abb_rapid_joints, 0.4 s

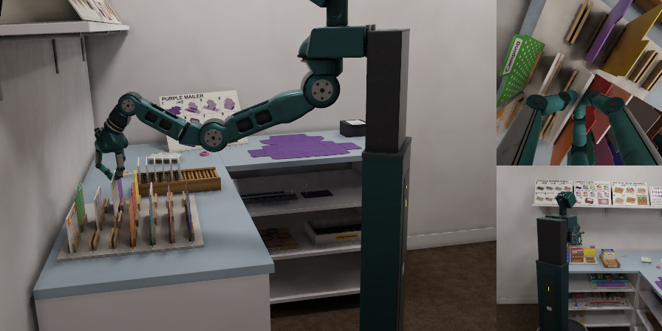R joints -21 62 59 -1 -80 166, 683 205 161, 9 -15 -98, -86 -51 0, 0, tips 0 -12 152, 5 3 151, -6 3 149. Torso joints 579. Base. Camera -312 1524 603, 37 -89 -26, -93 -37 -4
MoveAbsJ [-21.3,62.1,58.6,-1.5,-79.9,166.4], vmax, fine, tool0;
g_MoveTo 0.0;
Set_thumb [0.0,-12.3,152.0];
Set_index [5.1,3.0,151.2];
Set_middle [-5.6,3.2,149.1];
Set_torso [579.2];
Set_base [0.0,0.0,0.0];

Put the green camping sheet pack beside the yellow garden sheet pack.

MoveAbsJ [-19.0,71.9,57.2,0.2,-88.7,164.5], vmax, fine, tool0;
g_MoveTo 26.0;
Set_thumb [0.0,14.2,134.9];
Set_index [-23.9,-14.0,124.4];
Set_middle [20.7,-11.7,126.0];
